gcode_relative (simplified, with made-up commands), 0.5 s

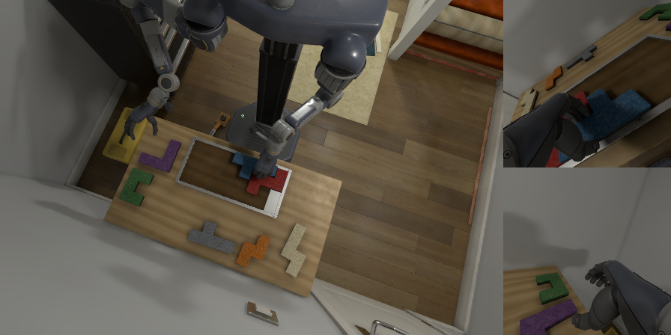R 414 -406 972, 60 3 -80, 57 -72 40, 68, tips 15 5 124, 21 88 126, 4 88 125, -12 88 122, -28 89 109. L 356 73 860, -1 -12 -99, -100 4 1, 42, tips 15 -16 124, 20 -73 125, 3 -73 125, -13 -73 121, -28 -68 109. Base. Camera 584 113 1956, -19 -6 -98, -34 94 1

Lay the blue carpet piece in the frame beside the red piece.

T1 G91 G1 X0.0 Y0.0 Z0.0 A0.0 B0.0 C0.0 S68.3
T2 G91 G1 X3.0 Y2.0 Z-1.7 A-0.4 B-0.1 C-0.5 S27.9
